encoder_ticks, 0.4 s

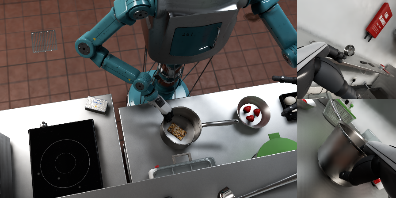R joints -1 45 -43 119 3 -33 33, 352 -141 60, 26 17 -95, 80 52 31, 0, tips 15 44 123, 20 59 122, 4 57 125. L joints 63 29 -15 98 87 -64 62, 508 102 617, -12 -98 -16, -98 14 -14, 96, tips 15 12 123, 21 -106 124, 4 -106 125. Torso joints 494. Camera 761 -445 1461, -34 16 -93, 20 97 9
2036,2566,1561,3407,2084,1669,2421,0,15,44,123,20,59,122,4,57,125,2770,2373,1877,3160,3037,1322,2750,96,15,12,123,21,-106,124,4,-106,125,494

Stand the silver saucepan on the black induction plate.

2067,2648,1599,3564,2149,1564,2457,0,19,72,108,20,55,121,5,45,119,2771,2374,1877,3162,3036,1321,2752,96,15,12,123,21,-106,124,4,-106,125,493
